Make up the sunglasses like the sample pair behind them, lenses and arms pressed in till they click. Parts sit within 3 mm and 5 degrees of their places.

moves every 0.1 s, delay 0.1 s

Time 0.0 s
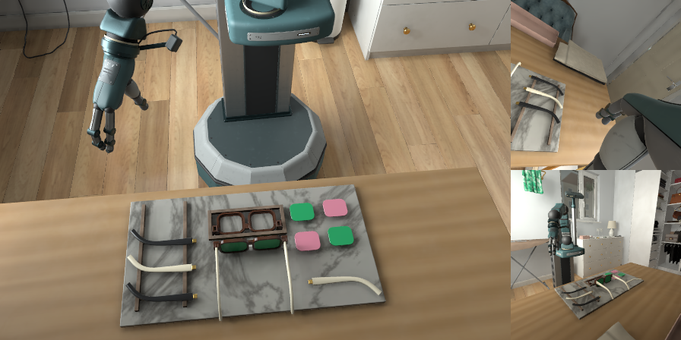C555 R437657390500600500453500412096t515488623i521606624m504606625e488583493

hold
Rm500498500
Ri498500500m500481499
Ri496500500m500456485
Ri495500500m501445462
Rm502459456
Ri498500500m502483469
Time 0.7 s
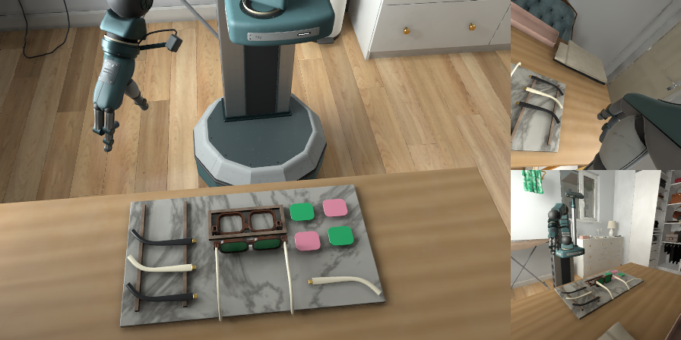C555 R437657390500600500453500412073t515488623i516605624m505548591e488583493

hold
Rm500499494
Rm500500496
R500497500m500500497
R500490500e500491500
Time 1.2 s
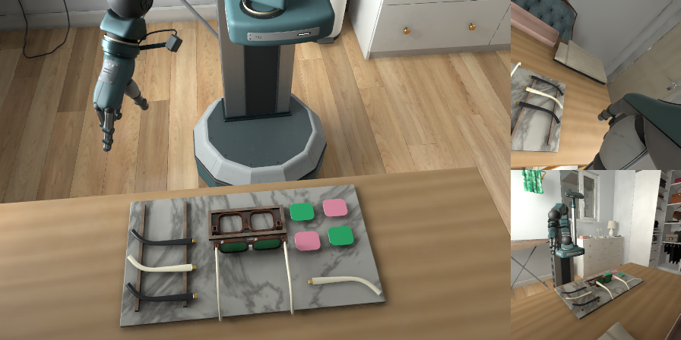C555 R437656390500600500453500412072t515488623i516605624m506544575e488583493

R500482500e500482500
R500476500e500477500
R500474500e500478501
R500476500e500479501
R500479500e500479500
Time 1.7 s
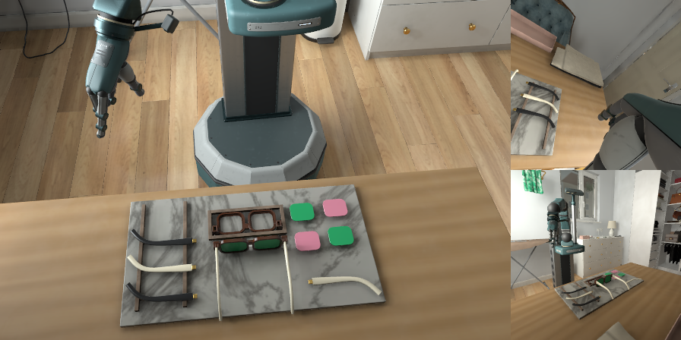C555 R437644390500600500453500412072t515488623i516605624m506544575e489572493

R500485500e499479499
Re499487499
hold
hold
hold
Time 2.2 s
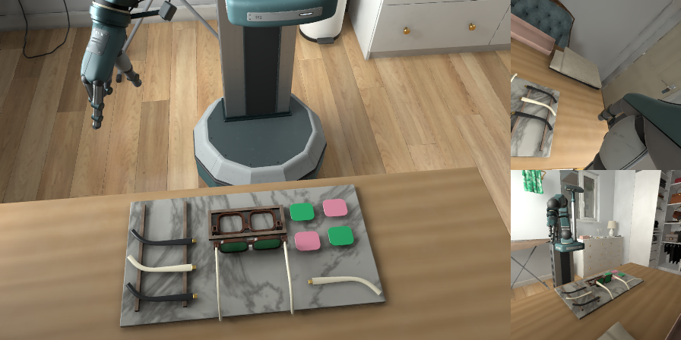C555 R437641390500600500453500412072t515488623i516605624m506544575e488567493

hold
R507501485494498503500t500505501i500495501
R516504470487495507500t500512501i500489501
R523508459483493509500t500513501i500486501
R528510454481492509500t500511498i499487494
R535514453480491508500t500510492i500487486
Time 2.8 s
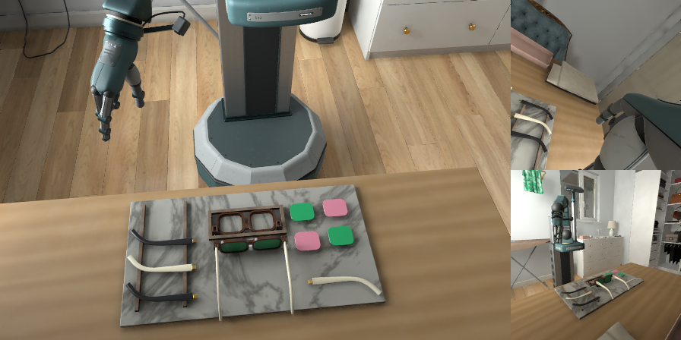C555 R443643376491598481461479410053t515500624i516592625m506544575e490569488

R543518457482491507500t500512485i500495492
R550521464486490505500t500503494i500497492
R554524470490490503500t500503493i500498496
R556527477494490502500t500502498i500497498m500500499
R558529483497490501500t500508497i501495499m500500497
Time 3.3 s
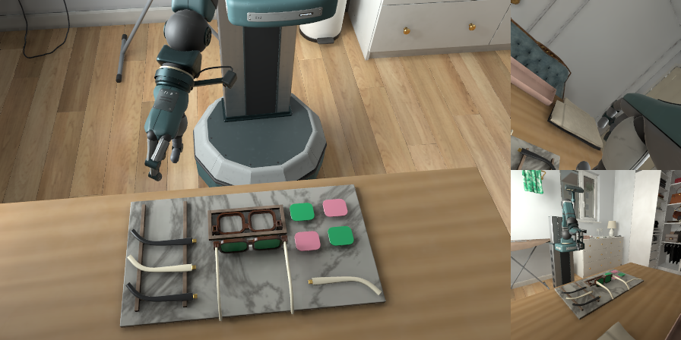C555 R467653356487589456479454414035t516512612i515580611m506544575e495575477

R558530490501490500500t500501498i500500499m500499500
R558532496504490500500m500500501
R557533502508491499500
R555534508511491499500
R552535515515491499500
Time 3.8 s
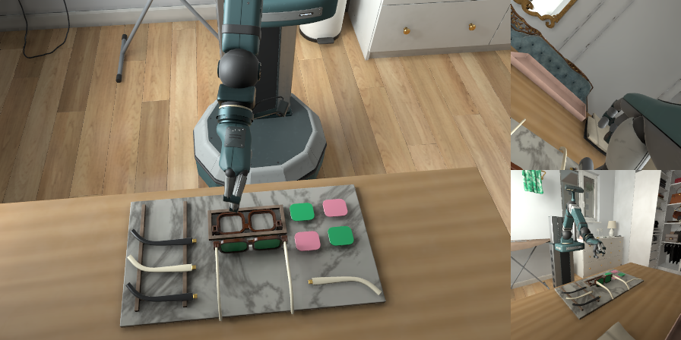C555 R493668352494591459493459409033t516514610i516580610m506543574e502580471

R549536521517492500500
R544535525519492500500
R539535527519493501500
R532532523516494501500
R524529518512496501500
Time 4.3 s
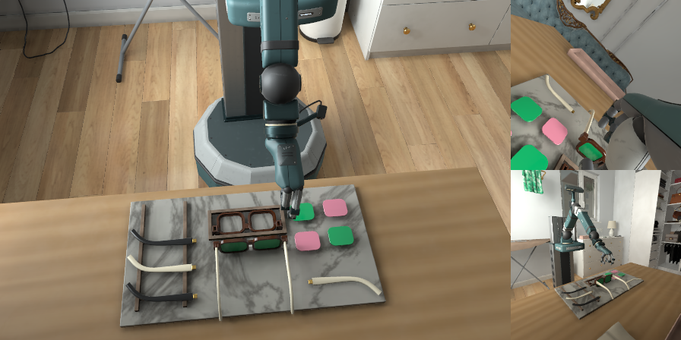C555 R517688364498599488507488401033t516514610i515580610m506544574e510583467

R514524510507498500500
R506519503
R502511500501500500500
R500504500
hold
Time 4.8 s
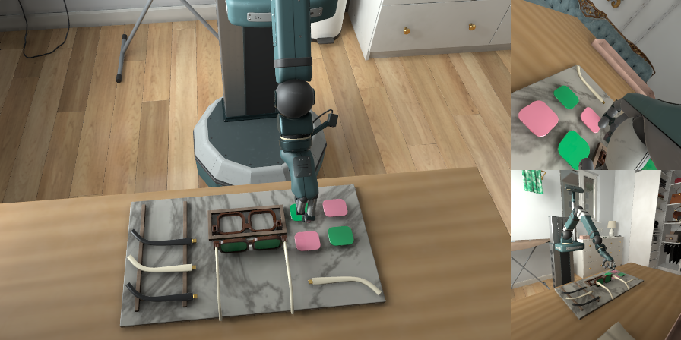C555 R524699369497600500511500401033t516514610i515580610m506544574e513588463

hold
R501505500500501499500t500501499i500499499
R501511501t500504500i500496499m500500499
R501516501500501499500t500502498i500499498m500499500
R501516501500502499500t500505499i501495498m500500499
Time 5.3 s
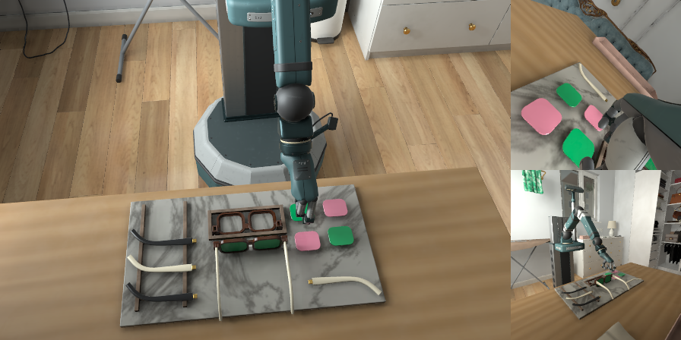C555 R524703370499600500510500400029t516516609i516578609m506543574e513590462

R501515501500502499500t500499498i500501498m500500501
R500513500500501499500
R500510500t500498499
R500507500i500501500
R500503500
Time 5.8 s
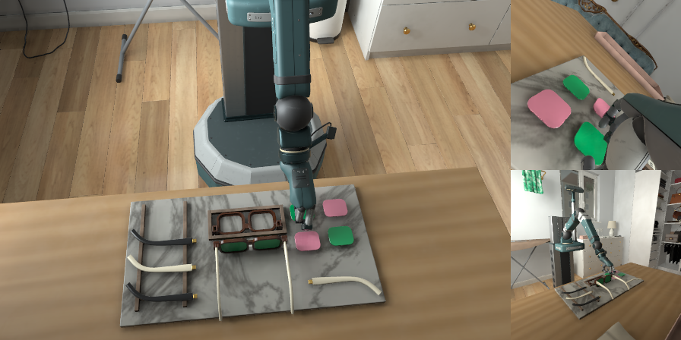C555 R525709370500600500508500400030t516516607i516578607m506543575e514593459

hold
hold
R500500500t501505499i501495500
R500501500
Ri500495500
Rt500503500i500495500
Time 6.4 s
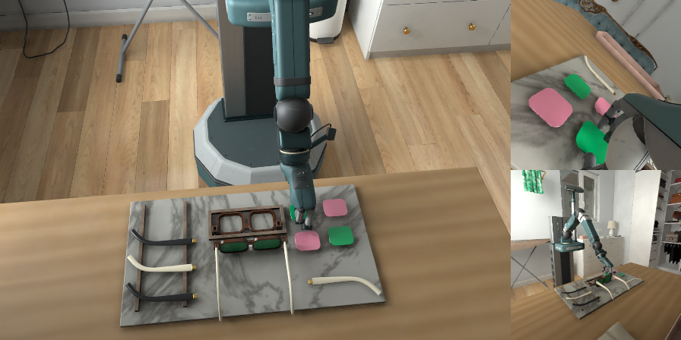C555 R525710370500600500508500400024t517520606i516574607m506543575e514594459

Rt500499500i500499500m500500499
Rt500502499i501497499m500500497
hold
Rt500504499i500497499m500500497
Rm500500497
Rm500500497
Rm500500497
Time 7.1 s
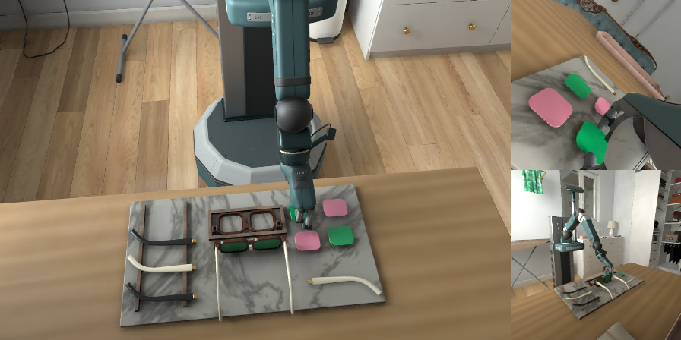C555 R525710370500600500508500400024t517520606i516574607m506544570e514594459

R497494499499500500500m500500497
R491483499499500501500
R480480498497500502500m500500497
R466488496495500504500
R456496494494500506500
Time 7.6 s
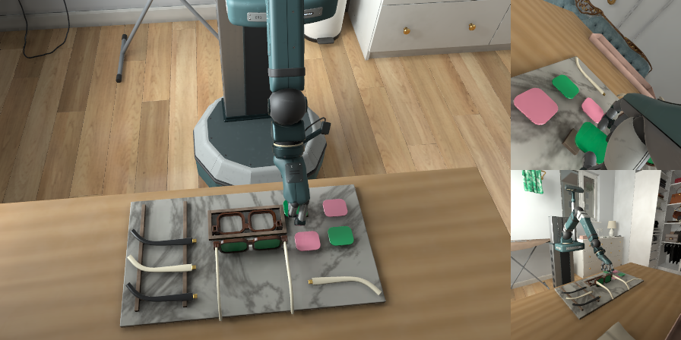C555 R516704369496600495508496400024t517520606i516574607m506544565e510590461

R452499494494500507500
R453499494494500507500
R455499494494500507500
R459500495495500507500
R465501496495500506500
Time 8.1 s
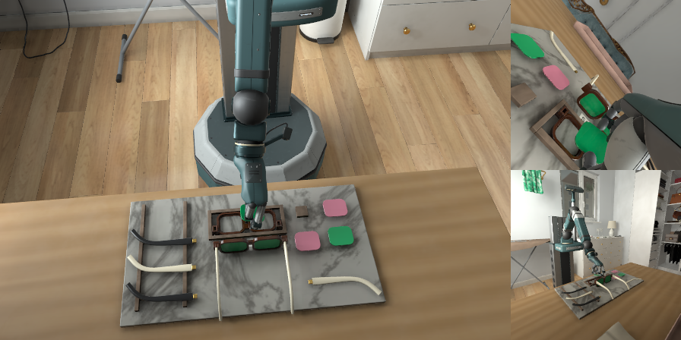C555 R493704365484598485509487401024t517520606i516574607m506544565e501591461

R474504497496500504500
R485508498498500503500
R492508500
R497504500
hold
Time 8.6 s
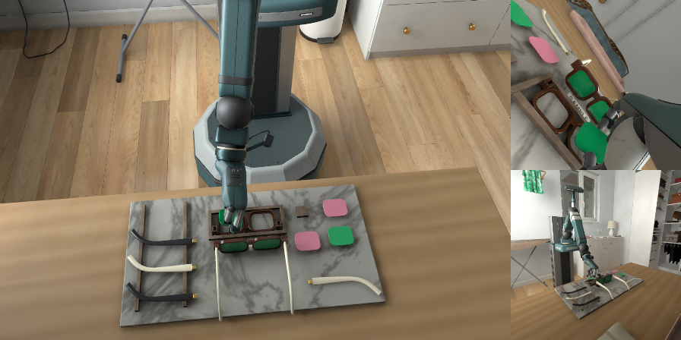C555 R485706364479596482510484402024t517520606i516574607m506544565e498593460

hold
R501502499500499501500
R501503499500498502500
R501504499500498502500
R501503499
R501503499500499501500
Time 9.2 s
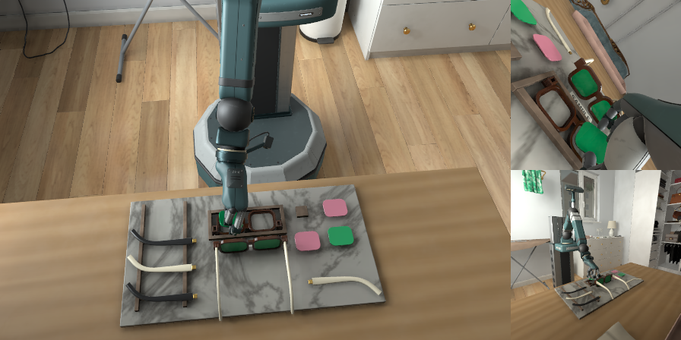C555 R485708364477596482512484402024t517520606i516574607m506544565e498594459

R500502499
hold
R500500500
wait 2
Rt499502500m500501500
Rt500501500i500499500m500501500
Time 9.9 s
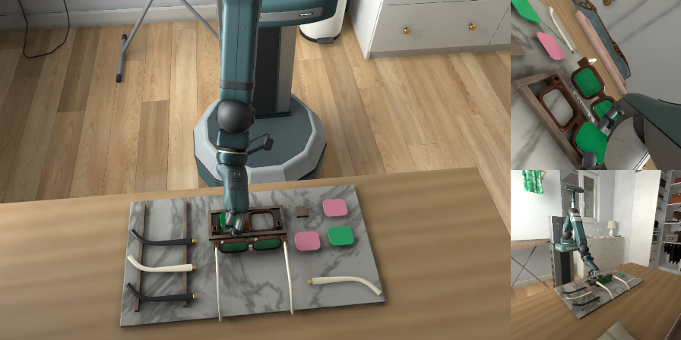C555 R485708364477596481513484402024t517520606i516574607m506544565e498595458

Rt500499500i500501500m500499500
Rt499498500i500503500m500499500
hold
Rt500498500i500501500m500500504
Rm500500506
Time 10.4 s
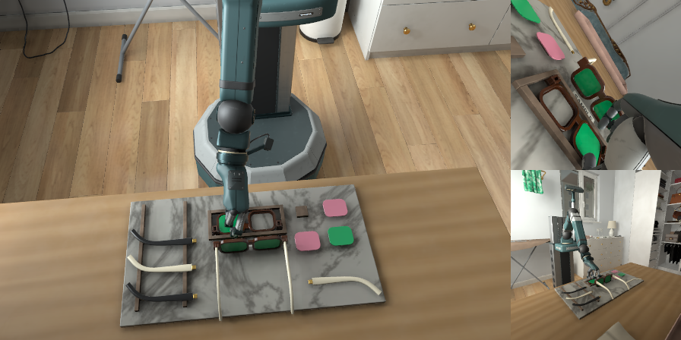C555 R485708364477596481513484402027t516518607i516576608m506543565e498595458

Rm500500506
Rm500500505
R500498500
R501495501m500500502
R506486504500500499500
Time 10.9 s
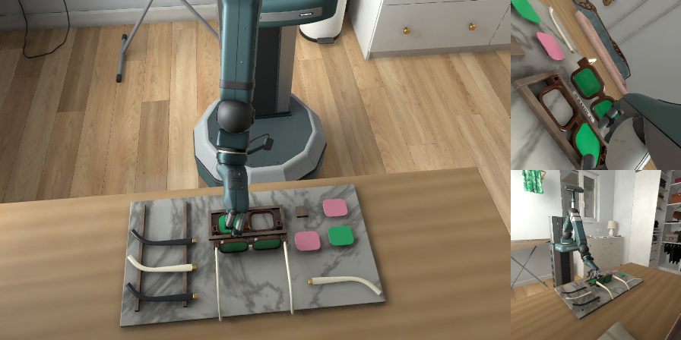C555 R485708364477595481513484402027t516517606i516576608m506543573e498594459

R514478507501501497500
R528478509503501494500
R540482507504500493500
R546488502505500492500
R548491496506500492500
